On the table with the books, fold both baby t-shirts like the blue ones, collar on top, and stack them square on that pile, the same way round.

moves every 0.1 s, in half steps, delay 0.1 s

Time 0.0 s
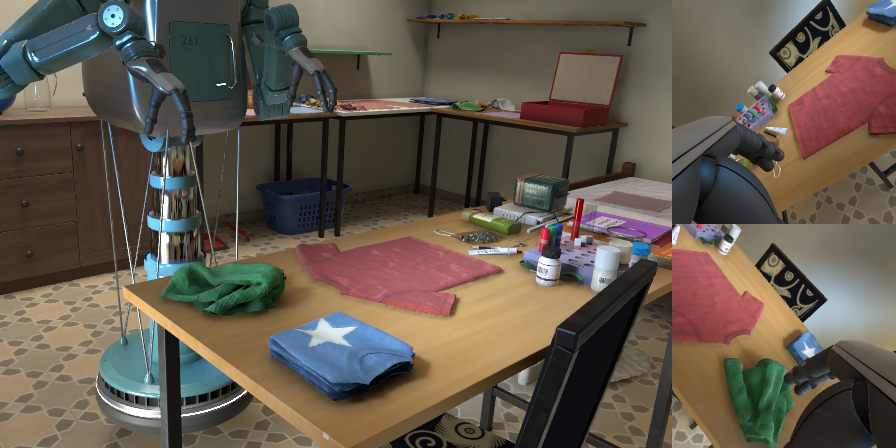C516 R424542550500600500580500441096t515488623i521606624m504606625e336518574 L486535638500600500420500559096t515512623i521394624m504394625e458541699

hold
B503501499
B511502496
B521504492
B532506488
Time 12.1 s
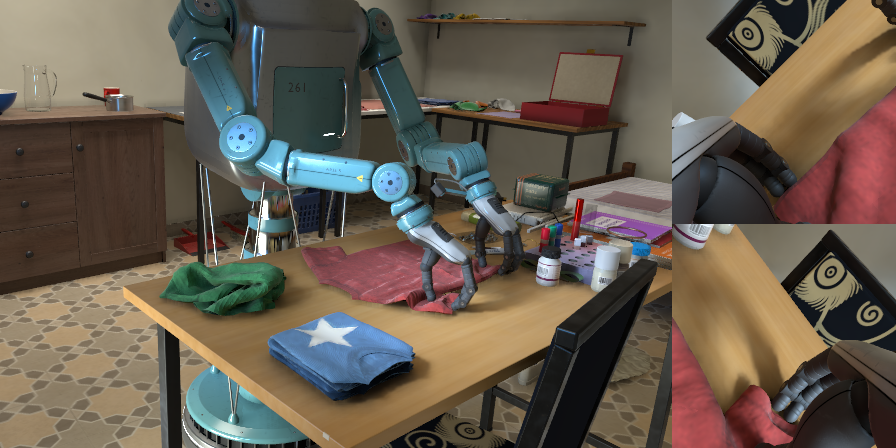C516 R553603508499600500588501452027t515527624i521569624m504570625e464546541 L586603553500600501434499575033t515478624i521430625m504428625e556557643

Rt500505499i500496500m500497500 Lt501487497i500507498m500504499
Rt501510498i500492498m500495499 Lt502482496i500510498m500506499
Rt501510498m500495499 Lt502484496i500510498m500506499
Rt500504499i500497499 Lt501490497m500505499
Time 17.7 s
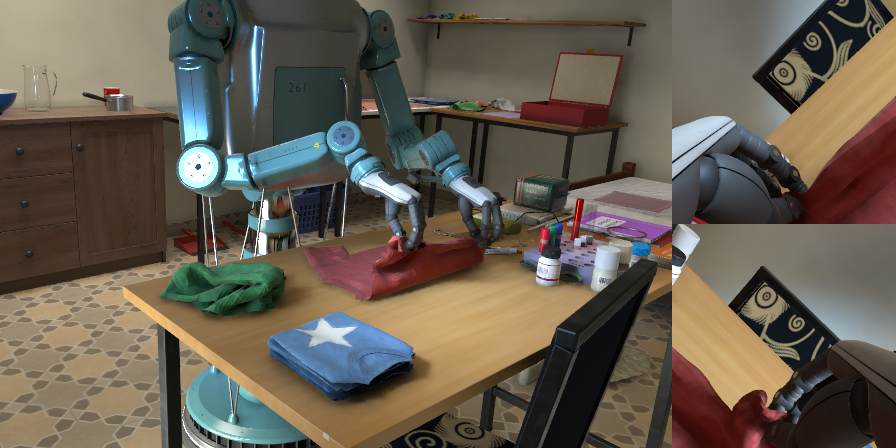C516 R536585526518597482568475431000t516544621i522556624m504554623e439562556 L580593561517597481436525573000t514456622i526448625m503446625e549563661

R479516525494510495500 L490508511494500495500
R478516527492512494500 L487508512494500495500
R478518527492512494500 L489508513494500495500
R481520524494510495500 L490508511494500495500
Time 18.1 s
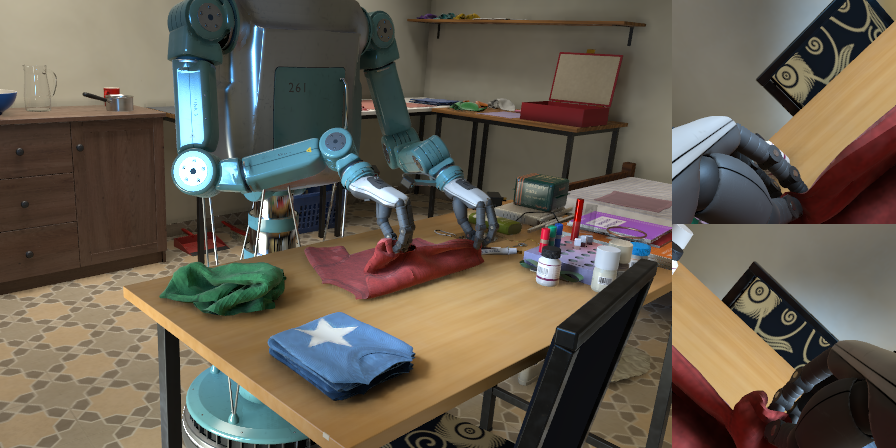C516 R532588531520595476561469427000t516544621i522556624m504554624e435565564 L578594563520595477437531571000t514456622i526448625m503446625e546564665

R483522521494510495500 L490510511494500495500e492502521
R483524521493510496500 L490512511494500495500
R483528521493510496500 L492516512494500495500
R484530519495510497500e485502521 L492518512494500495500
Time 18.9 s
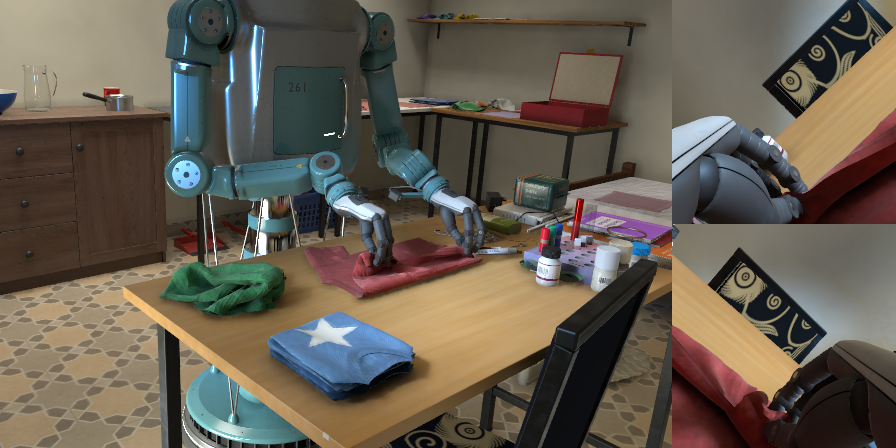C516 R525598539522591465548459423000t516544621i522556624m504554624e429567574 L574600567527591469440541568000t514456622i526448625m503446625e540565672

R498508504498502499500 L497504501498500499500
hold
R500500500500500500500 L500500500
hold
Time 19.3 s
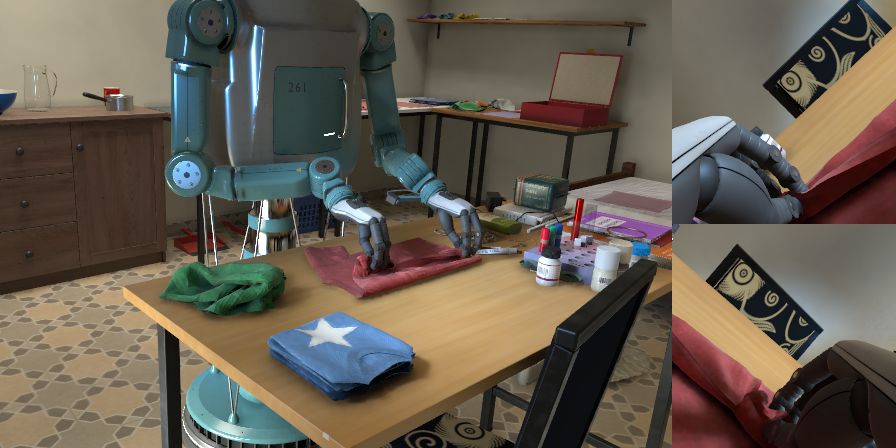C516 R525600540522591464547458423000t516544621i522556624m504554624e429567575 L574600567528591468440542568000t514456622i526448625m503446625e539565672

hold
hold
R504494496500498500500 L504498497502500501500
R510486489502496501500 L505496494
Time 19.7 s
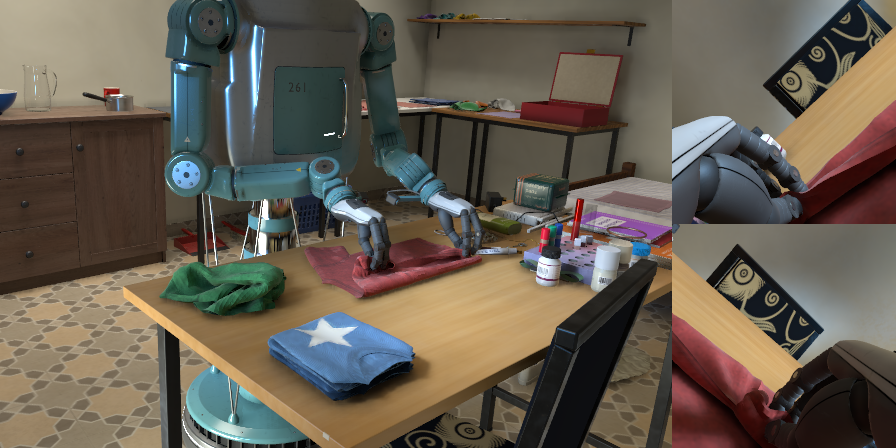C516 R525599539522591464548458423000t516544621i522556624m504554624e429567575 L574600567527591469440542568000t514456622i526448625m503446625e540565672

R517474479504494502500 L510494489504500502500
R523466471505494503500 L512494486504500504500
R528464467507492504500 L515490483504500504500
R530466466506490505500e529490447 L516490481506500505500
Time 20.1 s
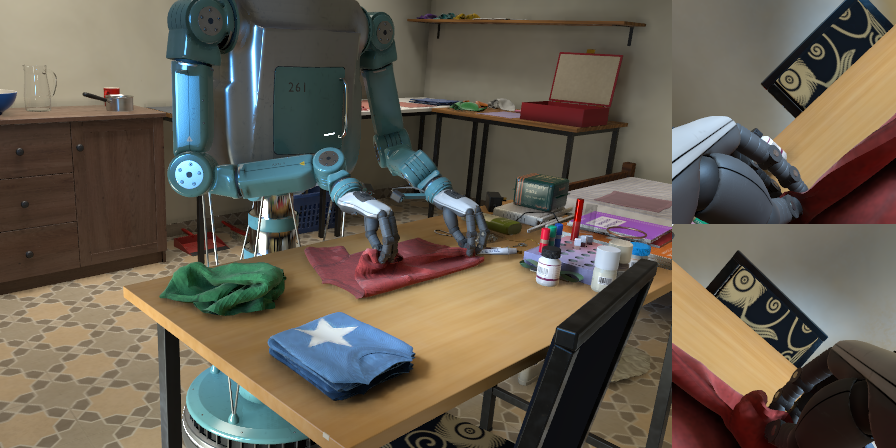C516 R529593534522592469552462424000t516544621i522556624m504554624e433566570 L576599565525592471439538569000t514456622i526448625m503446625e543564669

R529472463504492504500e529484434 L517492479506500505500
R529480463505492503500e529482443 L517496479506500505500
R529490465507492504500 L516498481504500504500
R530498466507494504500 L518502482504500504500
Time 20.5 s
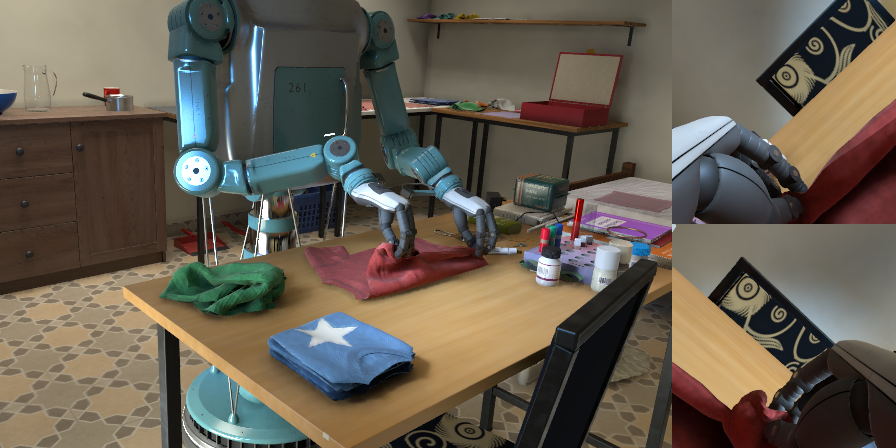C516 R536589527521594474558467426000t516544621i522556624m504554624e439563558 L580598561522594475438533571000t514456622i526448625m503446625e547563663

R534504463506494505500 L519508480504500504500
R535508462504494504500 L520510479504500504500
R531510464504494504500 L517512479504500504500
R527510469505496503500 L516510481504500504500
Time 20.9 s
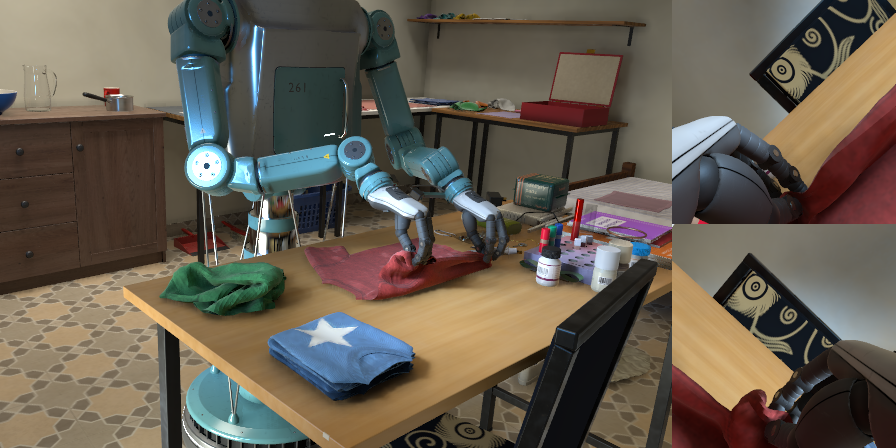C516 R542591519518596478562472427000t516544621i522556624m504554624e446560553 L584600556519596479437528572000t514456622i526448625m503446625e550562657

R521506477504496502500 L512508486504500504500
R513504484 L506506492
R502502496
R494500508498502499500 L498498504499500497500
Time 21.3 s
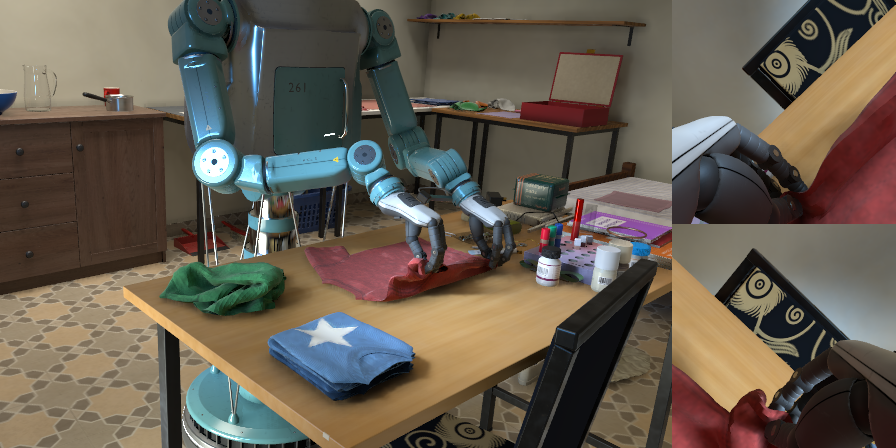C516 R545592516517596480564474427000t516544621i522556624m504554624e449558551 L585601554517597481436526572000t514456622i526448625m503446625e551561654

R485500517496504498500 L494496508497500496500
R479502525497506496500 L492494512496500496500
R474502530496508496500e473514518 L489492513494500495500
R472500533494508495500 L488492514494500495500
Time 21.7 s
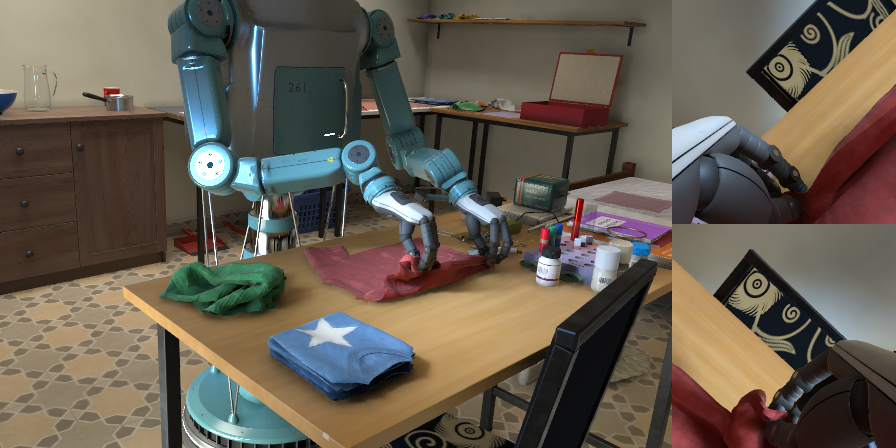C516 R541592520519596477560470426000t516544621i522556624m504554624e444561555 L584600556520595478437530572000t514456622i526448625m503446625e549562657

R473500531493508496500 L489496513496500496500
R474502530495506497500 L489498513496500496500
R474506530496506496500 L489500513494500495500
R474512530494508495500 L489502513494500495500
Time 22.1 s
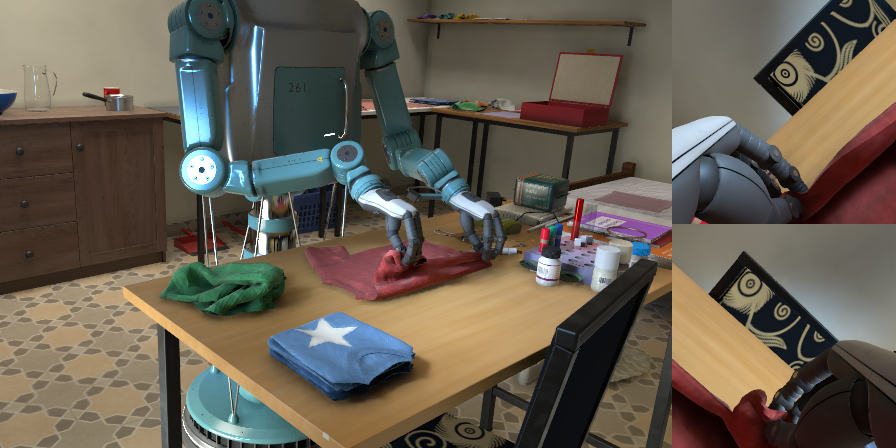C516 R536592527521594472555465424000t516544621i522556624m504554624e439564560 L582599559523594474438535570000t514456622i526448625m503446625e547564662

R476520530493508496500 L489504513496500496500
R476526530493508496500 L488506510496500496500
R477528529495508497500 L490508511496500496500
R478528527495506497500 L490506511495500497500
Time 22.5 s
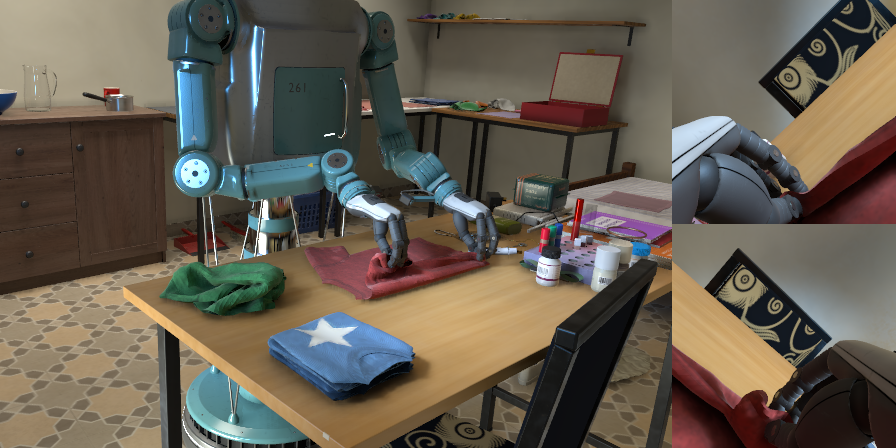C516 R531597533522592467550460423000t516544621i522556624m504554624e434566567 L579600561526592471439539569000t514456622i526448625m503446625e543565665

R483522521496504498500 L494504508495500497500
R489516513498504499500 L496504504e498498508
R496508504498502499500
hold
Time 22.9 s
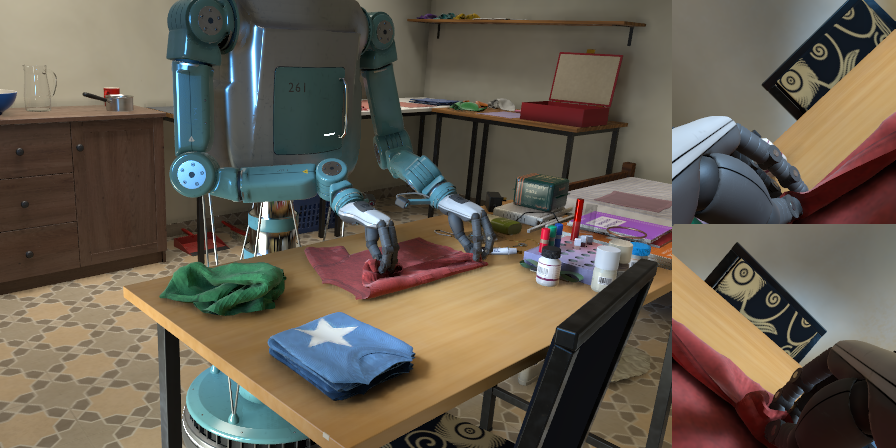C516 R528600536522591464547458422000t516544621i522556624m504554624e432566570 L578601562527591468440542568000t514456622i526448625m503446625e542565667

hold
hold
R500500500502500501500t502518492i498485494m500494498
Rt502516493i498486495m500495498
R497498501502500501500t502511496i498490496m500497499 L499498502502500501500t503483493i494512494m501506497
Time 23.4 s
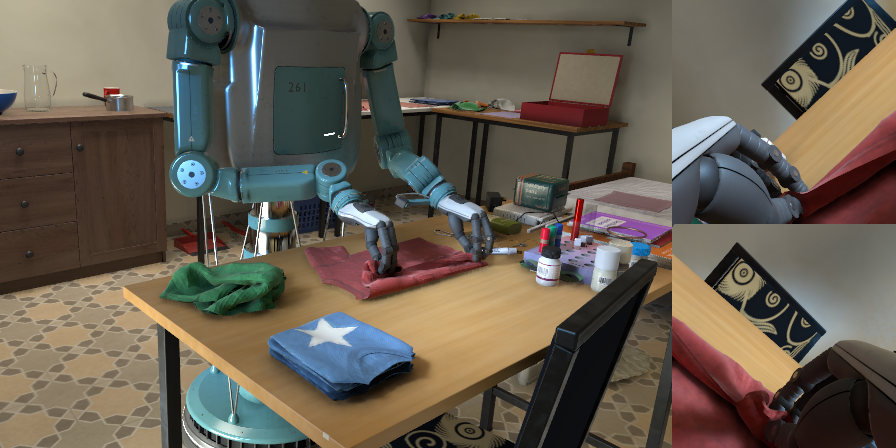C516 R528600536522591464548458422000t515544622i522556625m504554624e432566570 L578601562527591469440542568000t514456622i526448625m503446625e542565667

R497498501504500502500t500499500i499498499m500502500 L498498504504500502500t502497499i496504498m501501499
R496498503505500503500t500489502i499505500m500508501 L498498504504500504500t501510502i497493500m501494500
R498498504505500503500t500490503i500503501m501505501 L499498502504500504500t503509502i499496500m501497500
R498498504506500505500t500485502i500509501m501509501 L496498503506500505500t503514502i498490500m500492500
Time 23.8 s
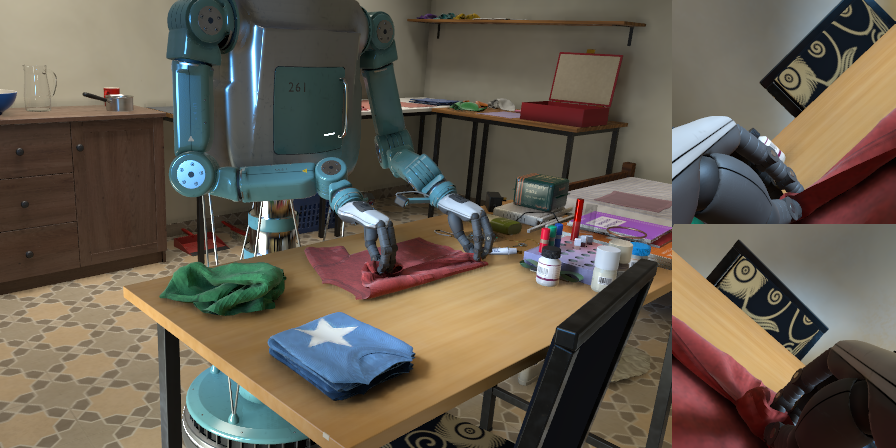C516 R527600536520592467548461421006t515538623i521558625m504559625e432566570 L578601563525592471439539569002t514460623i522444625m504443625e543564667

R496498503506500505500t500494501i500504500m500503500 L496498503506500505500t501507501i499495501m500497501
R496498504507500504500t500492500i500508500m500508500e502500492 L496498504506500505500t500508500i500492500m500493500
R496498504509500504500t500499500i500501500m500502500 L496498504506500505500t499502500i500498500m500498500
R496496504509500504500t500494500i500506500m500506500 L496496504506500505500t499506500i500494500m500493500
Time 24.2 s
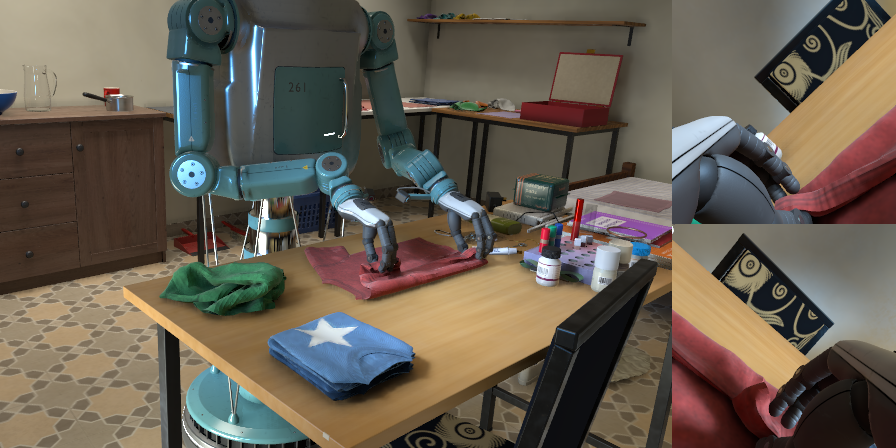C516 R527600537518594471549466420021t515529624i521565625m504564625e432566570 L577600564522594475438534570018t516470624i521437625m504437625e544564666

R496496504507500504500t500498500i500502500m500502500 L495496506508500506500t500502500i500498500m500497500
R495498506506500505500t500493500i500507500m500507500 L495498506508500506500t500506500i500494500m500493500
R494498508506500505500i500506500 L495496506506500505500t500502500i500498500m500498500
R493496510507500504500t500495500 L494496508506500505500t500505500i500495500m500496500
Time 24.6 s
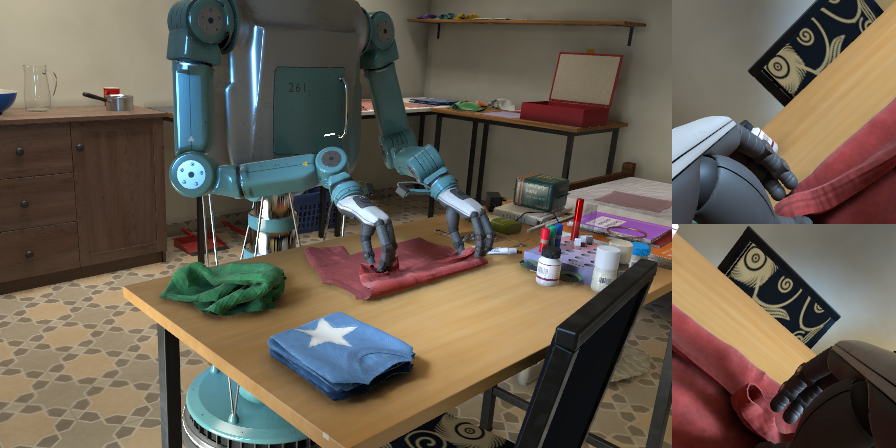C516 R525599539514596477550473418034t515523624i521571625m504571625e433566569 L576600565518596480436527572030t515475624i521431625m504430625e546564666

R490496511507500504500i500502500 L493498510506500505500t500503500i500498500
R487496513507500504500 L489498513506500505500t500504500i500497500m500497500
R485498517506500505500 L486498515506500505500
R480498521508500506500 L485496517506500505500i500498500m500498500
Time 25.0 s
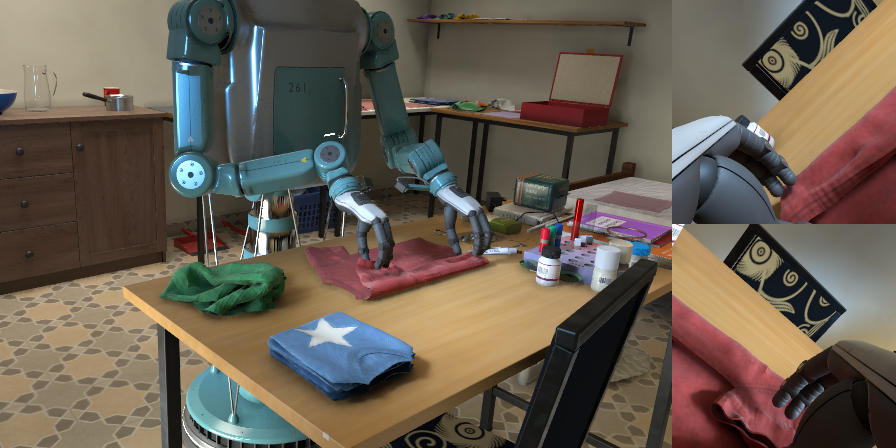C516 R523598541512598482551478417040t515519624i521574625m504574625e431566570 L574599568514598484435521573037t515479624i521427625m504427625e546564667

R479496523509500504500 L484496519506500505500m500499500
R480494521507500504500 L483496521506500505500
R480492521506500505500e490500502 L483496521506500505500
R479490523506500505500e490498493 L483492521505500507500
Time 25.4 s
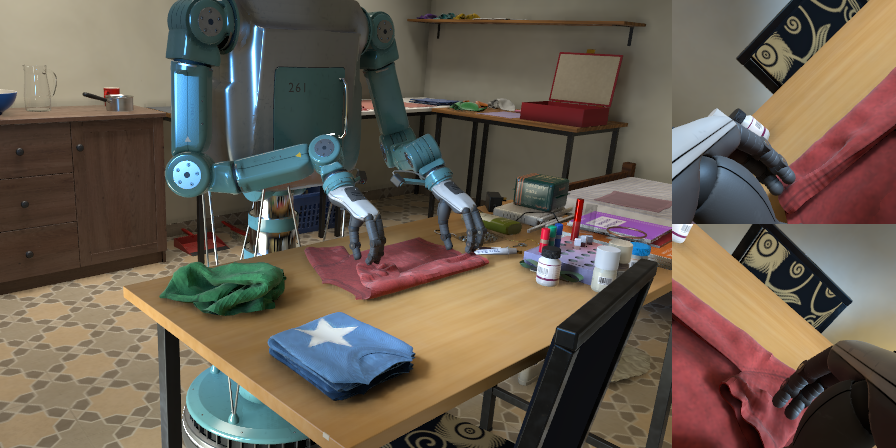C516 R519598546508599487552485416040t515519624i521574625m504574625e429567572 L570598572510599489435515574039t515480624i521426625m504426625e546564669

R478484522509500504500e490498493 L481484524507500508500
R473478522509500504500e488500501 L481476529508500506500
R470470523508500506500e490500506 L479468532508500506500
R468466524508500506500e492500507 L481464533508500506500
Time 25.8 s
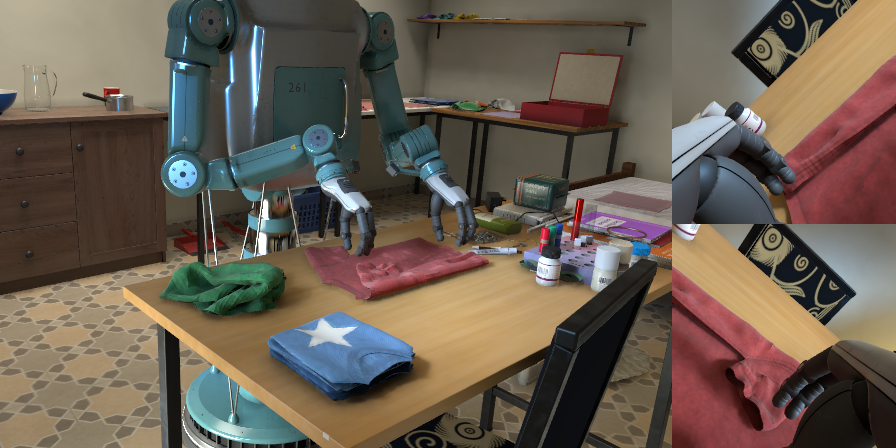C516 R513594551505600493552491415040t515519624i521574625m504574625e427566572 L566595578506600493434509575039t515480624i521426625m504426625e546563672

R469466522508500506500 L481462533508500506500
R472468520506500505500 L483464530506500505500
R477470515507500504500 L485468526506500505500
R483478512505500503500 L490476520
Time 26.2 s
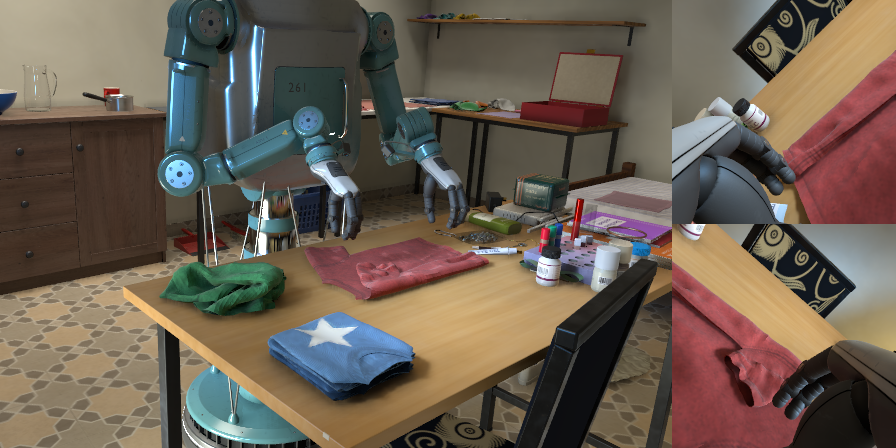C516 R507587556501600498552498415040t515519624i521574625m504574625e425567573 L562587584501600498434502575039t515480624i521426625m504426625e547563673

R487486507 L494484513504500502500
R494492504 L497492505
hold
hold
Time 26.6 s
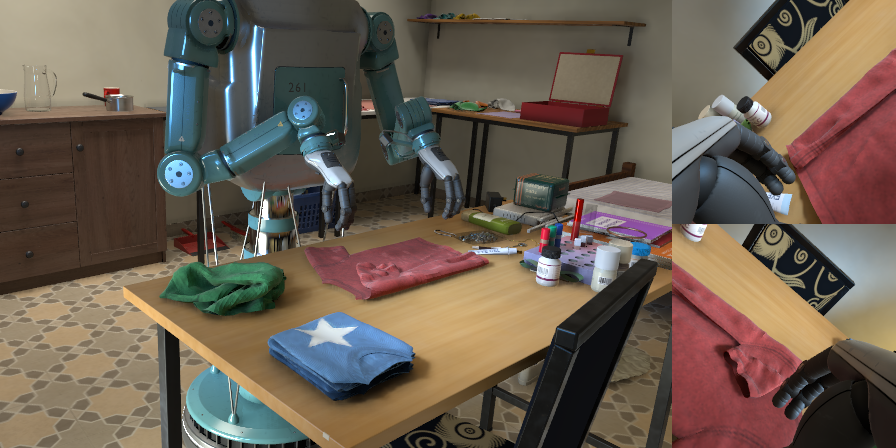C516 R505584557500600500552500415040t515519624i521574625m504574625e425567574 L561584587500600500434500575039t515480624i521426625m504426625e547563673

hold
L500502500e505496503
R500502500502500501500e498492499 Le504490504
Re493482501 Le498482508
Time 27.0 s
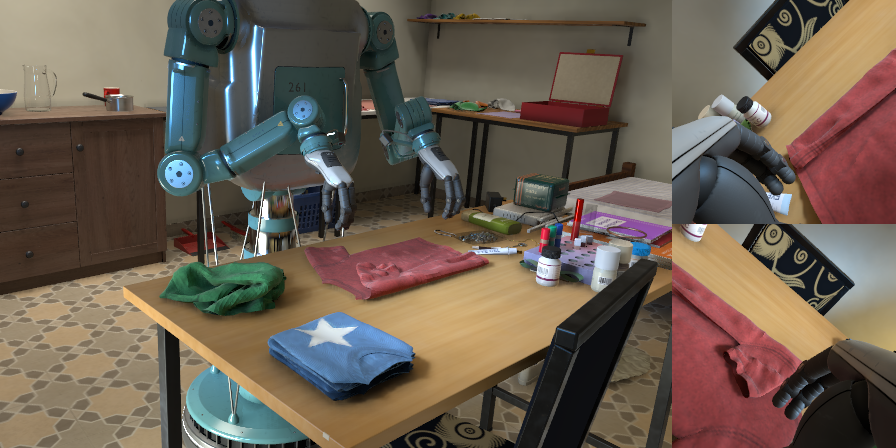C516 R505584557500600500552500415040t515519624i521574625m504574625e425566574 L561584587500600500434500575039t515480624i521426625m504426625e547562674

R500502500e487472503 Le493474510
Re485464504 Le491466513
Re484460505 Le491462513
Re484460505 Le489462513
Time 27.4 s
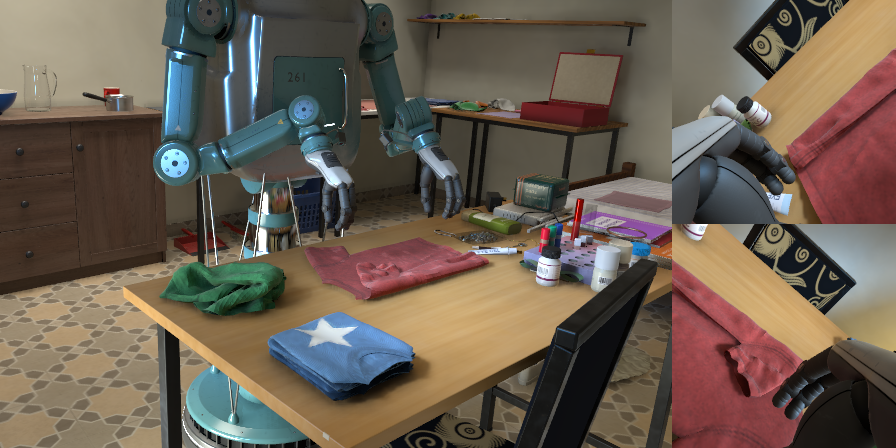C516 R505584557500600501552501415040t515519624i521574625m504574625e422559574 L561584587500600500434500575039t515480624i521426625m504426625e546555676

Re487460504 Le490462511
R500500500e489464504 Le491466509
Re492468503 Le492470507
Re495476502 L500498500e494478504
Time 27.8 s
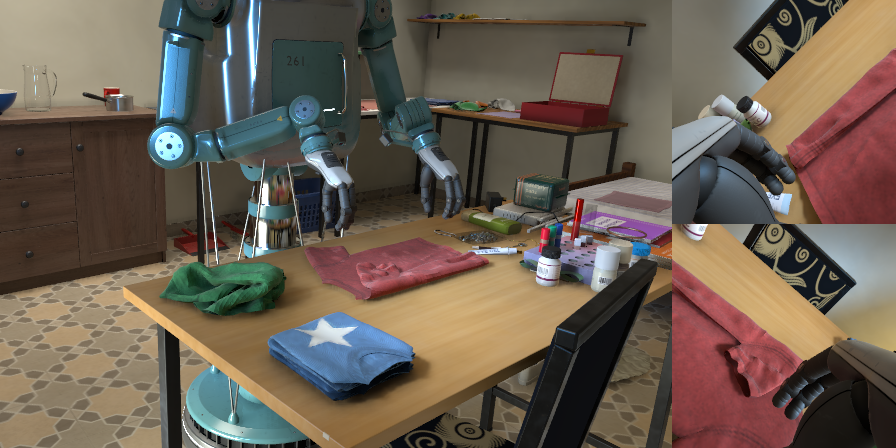C516 R505584557500600501552501415040t515519624i521574625m504574625e420552575 L561584587500600500434500575039t515480624i521426625m504426625e544548678

R500498500 Le496486503
hold
L500500500
hold
hold
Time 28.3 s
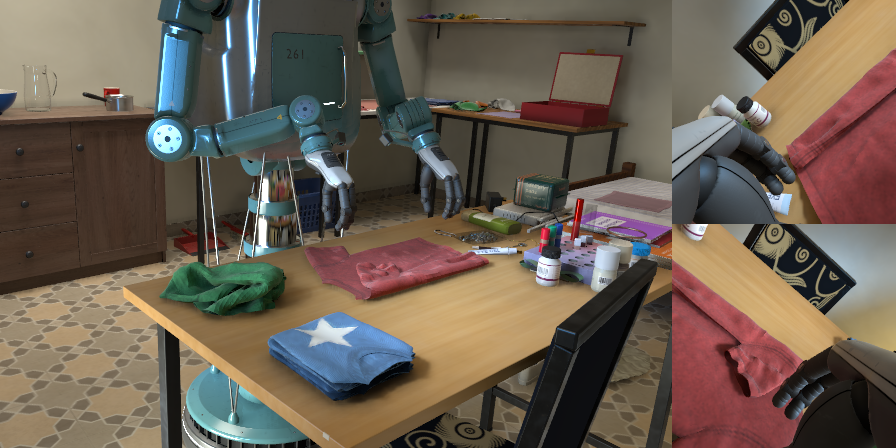C516 R505584557500600501552501415040t515519624i521574625m504574625e420550575 L561584587500600500434500575039t515480624i521426625m504426625e543546678

R496504507498504499500m500501500 L496504504500502500500t500501500m500499500
R495512515498506499500t500499500i500501500m500502500 L488510510500506500500t500502500i500499500
R491522527500508500500 L480518517500510500500m500499500
R486528533500510500500t500498500i500502500 L476524521500514500500t500502500i500498500m500498500
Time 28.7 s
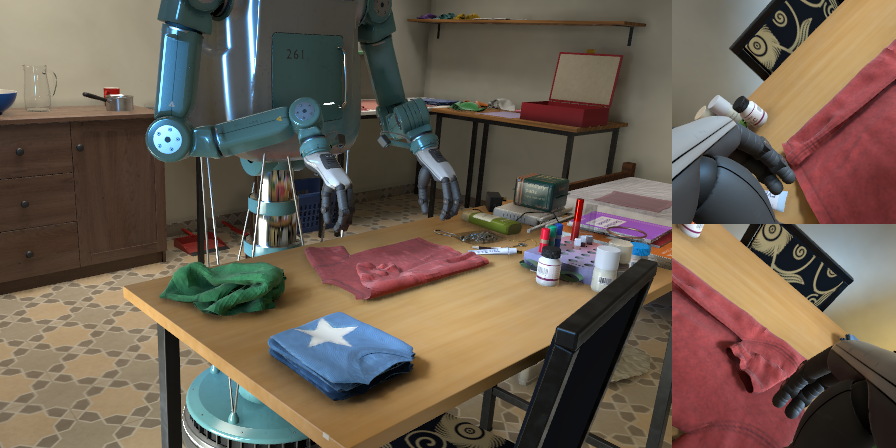C516 R504586559500600500550500413041t515519624i521575625m504575625e419550577 L559585588500600500436500577041t515481624i521425625m504425625e543546679

R483534538500512500500m500501500 L474530525500516500500
R483536538500512500500 L471532526500516500500t500502500
R487536536500512500500 L475532523499514502500i500499500
R487532530500510500500 L482530518499510502500
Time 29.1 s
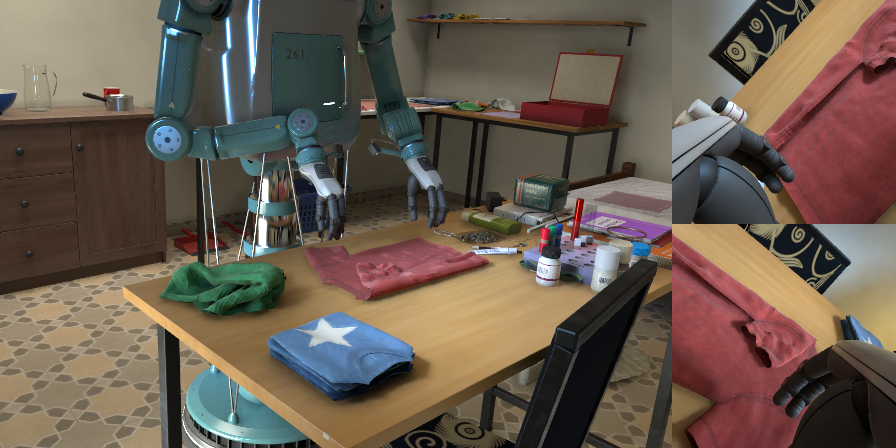C516 R500593567500600500543500410044t515518624i521576625m504576625e417550584 L553592593500600500445500583044t515483624i521424625m504423625e543544686

R492526521500506500500 L489528513500508500500
R495524515500504500500 L492526507
R496522512 L493524505500504500500
R495522511500504500500e499500502 L496524504
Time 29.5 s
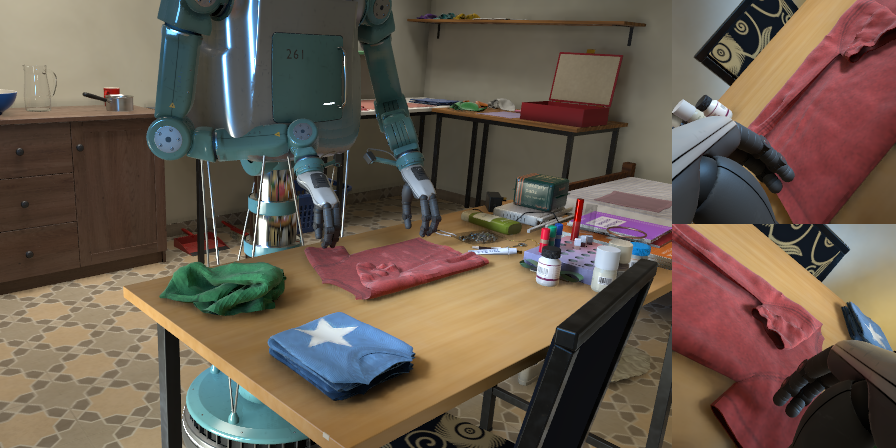C516 R499599572500600500538500408044t515517624i521576625m504577625e416550589 L551598596500600500449500586045t515483624i521423625m504423625e542544690

R496520509 L497524505500502500500
R496516507 L496520503500502500500
R499512506500502500500 L496516503500502500500
R500508504 L499510502
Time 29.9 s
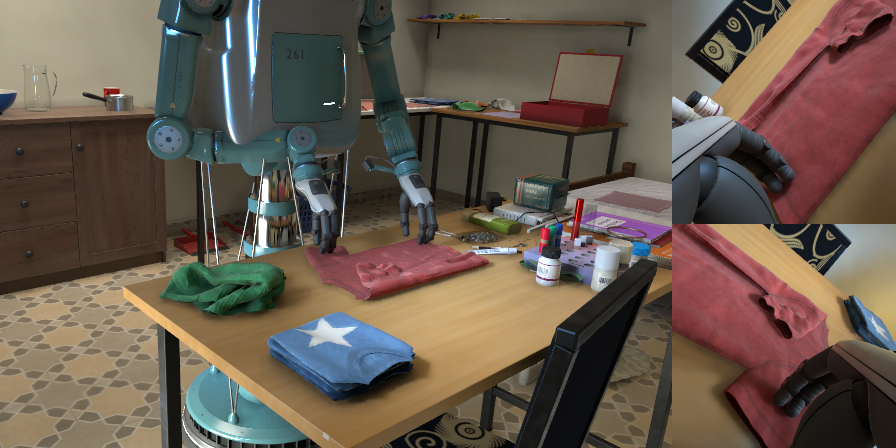C516 R498603573500600500536500407044t515517624i521576625m504577625e416550590 L550602597500600500451500587045t515483624i521423625m504423625e541544690

R499504502
hold
hold
R500502500
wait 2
R501502498498500499500t500503500i500499500 L500502500498500499500t501498500i500501500
R501502498495500497500t501507499i500496500m500498500 L501502498495500497500t501492500i500504500m500502500
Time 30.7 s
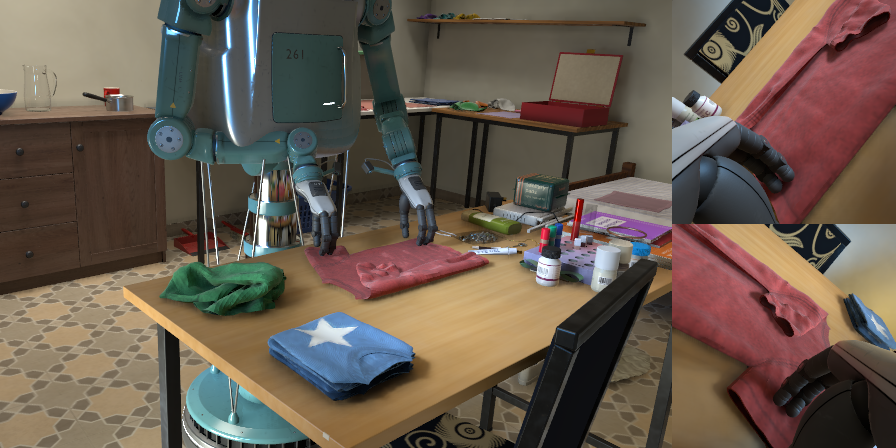C516 R498603574500600499536499407044t515517624i521577625m504577625e416550590 L550603597500600500451500587045t515483624i521423625m504423625e541544691

R501502498494500499500t500503500m500496500 L502502496495500497500t500496500m500504500
R502502496494500499500t501507499i500495499m500498500 L502502496495500497500t501492499i500505500
R503502495t501515497i499490498m500495499 L503502495t501484496i500511498m500506499
R501502494t502518496i499490498m500495499 Lt502481495i500512497m500506498
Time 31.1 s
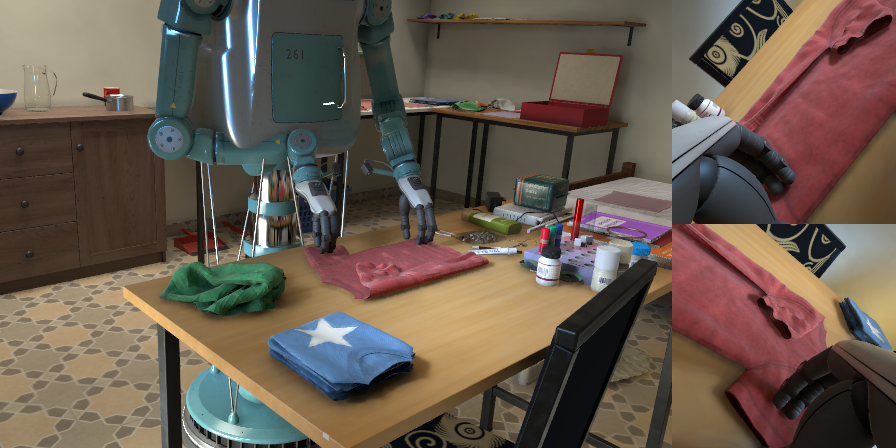C516 R498603573501600495536495407035t515522624i521572625m504573625e416550590 L550603596502600496451504587035t515478624i521428625m504427625e540544691

R502502492t502523493i499486497m500492498 L503502495t502477493i499515496m500509498
Rt502519493i500487496m500491498 L503500495t502480493i499514496m500509498
R502500496t501513495i500490497m500492498 L503500495t501487496m500508499
R502500496t500506498i500493498m500494499 L503500495t500494499i500506499m500506499
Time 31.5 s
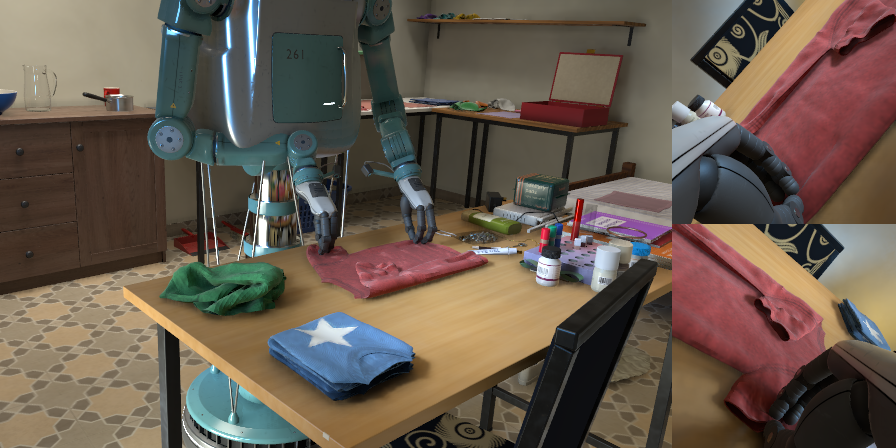C516 R498603572502600495536495407002t517545618i521559622m504564623e416550590 L551603595502600496451505587000t517453617i520444621m504437623e540544691

R503500495t500505499m500497500 Lt500497500i500505499m500504500
Rt500505500i500493499m500498501 L504500497t500499501
R502500496m500498500 L504500497t500501501i500504499m500501501
R502500496t500507498i500492498m500497500 L503500495t500501502i500503500
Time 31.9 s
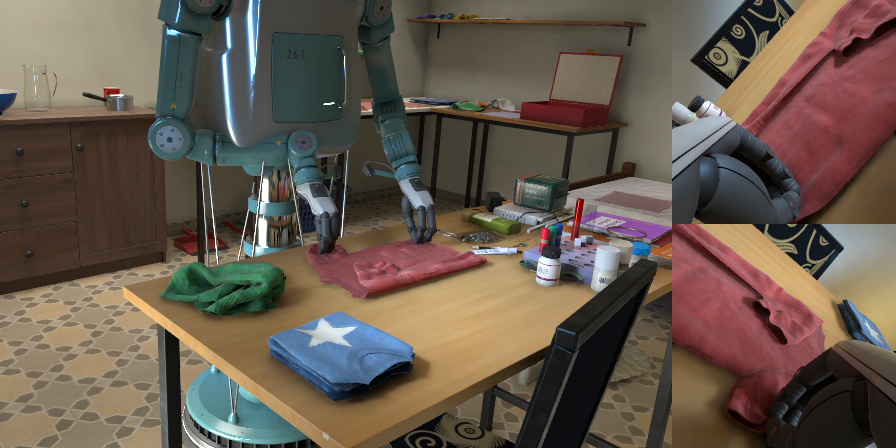C516 R499603571502600495536495407000t517545619i521558623m504560623e416550589 L551603594502600496451505587000t517453619i520443623m504442623e540544690

R500500496t500506498m500497500 Lt500501501
R500500496t500508497i499491497m500497500 L502500496t500498500i500505499m500501500
R501502494i499491497m500497499 L502500496t500494498i500507498m500503500
R503502495t501512495i499489496m500496499 L503500495t501491496i500509497m500504499
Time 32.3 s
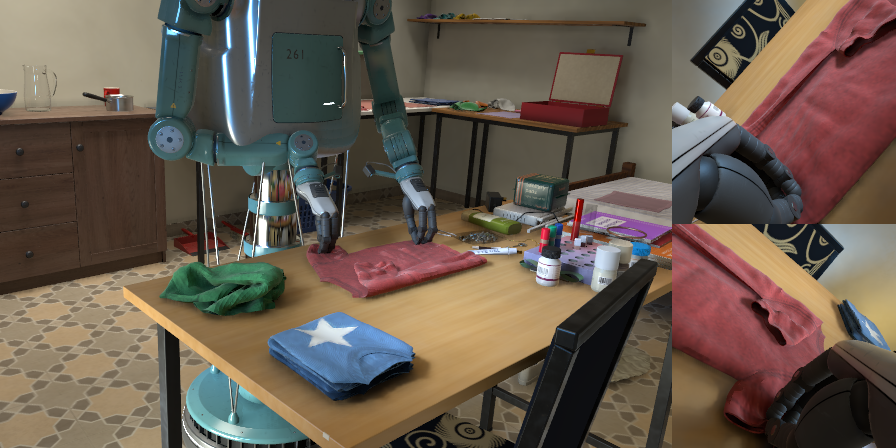C516 R499603570502600495536495407000t516546620i521556623m504557623e416550589 L552603594502600496451505587000t516455620i520444623m504443623e540544689

Rt502515493i499487495m500495498 L503500495t502486493i500512495m500505498
R502500496t502516493i499487495m500494498 L503502495t502485493i499514494m500505498
Rt503517492i500486494 L502502496t502484493
R503502495t503518492i500485494m501494498 L502500496t503484493i499515494m500504499
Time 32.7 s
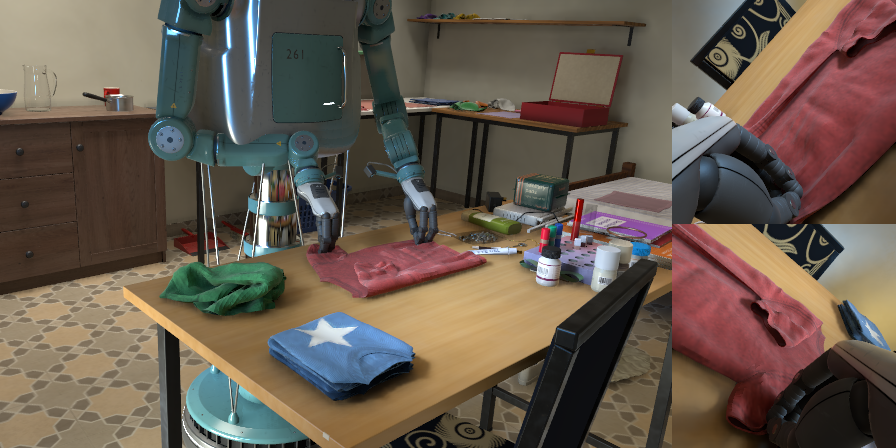C516 R499603570502600495536495407000t515547620i520555624m504556623e417550589 L552603593502600496451505587000t515452619i521445624m504447622e541545688

Rt503518491m501493497 Lt503484492i499516493
Ri498485493 Lt503484492i499517493m501505499
Rt503518491i498484493m500492497 Lt503484492
hold
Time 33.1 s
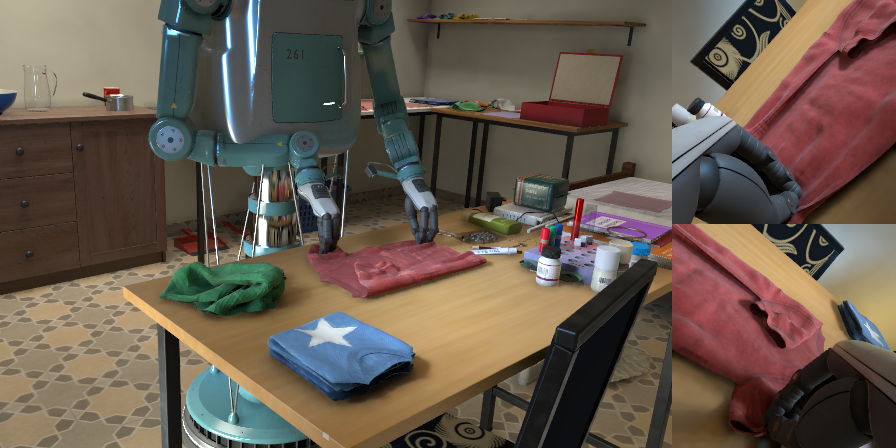C516 R500603569502600495536495407000t516548620i523554624m504556624e417550588 L552603592502600496451505587000t515451620i522446624m505448623e541545688

Lt503483492i496516493m500505498
Rt503518491m501492497 Lt503482491
Rm501492496 Lm500506497
Rt503519490i497484492 Li501519491
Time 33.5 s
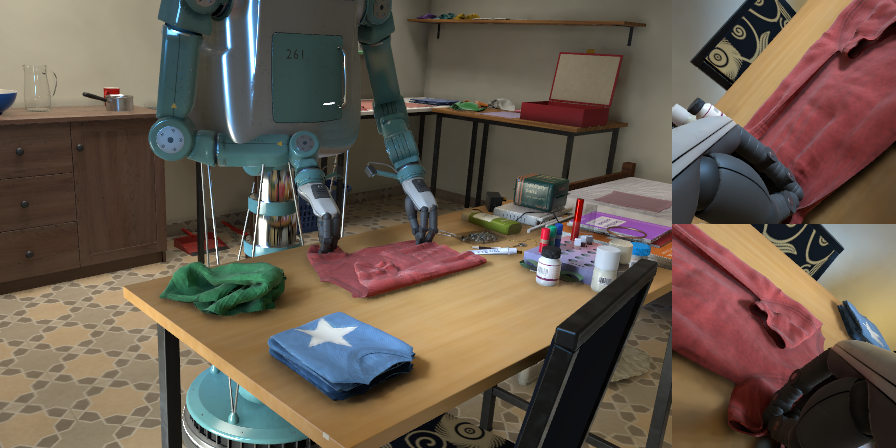C516 R500603569502600495536495407000t516549620i523553624m504555624e417550588 L552603592502600496451505587000t514451620i518445625m504449623e541545688

Rm501491496
hold
Li503520491
hold
hold
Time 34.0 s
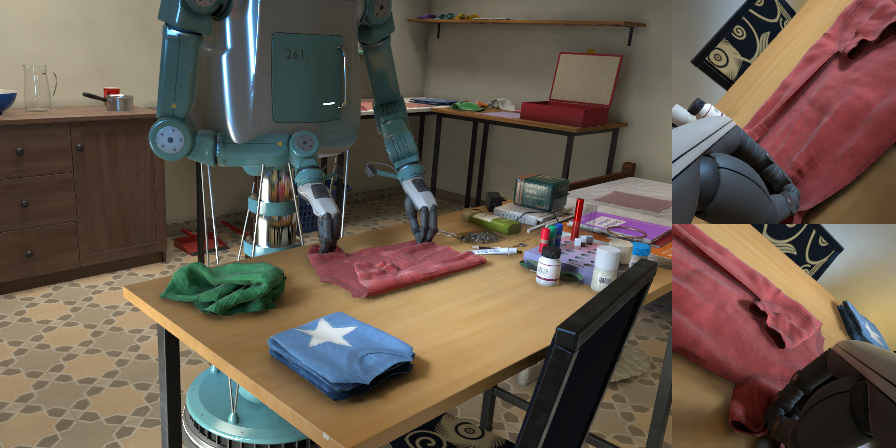C516 R500603569502600495536495407000t515549620i522554624m505555625e417550588 L553603592502600496451505587000t515451620i519445625m505449623e541545688

Lt504481490
R498502499
R501498498500498500500 L500502500
R504492496502496501500 L501500498502500501500
R510484489504494500500 L501496498505498503500
R513478482506492501500 L502492496507498504500
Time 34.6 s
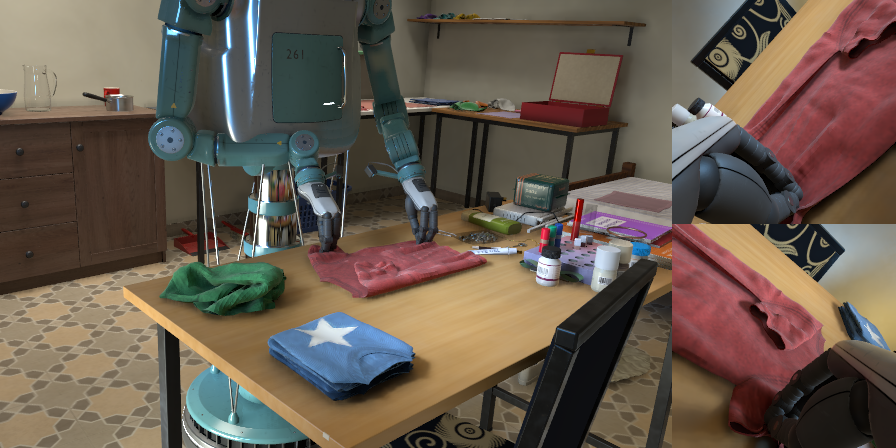C516 R500602568501600496538495408000t515549620i522554624m505555625e417550587 L553603592502600497451504587000t515451620i520446625m505449623e541545687

R517472479507490504500 L505490494507498504500
R520470479509488504500 L506488492507498504500
R520470479509488504500 L505488494507496504500
R520474479507488504500e519500467 L505490494506496505500
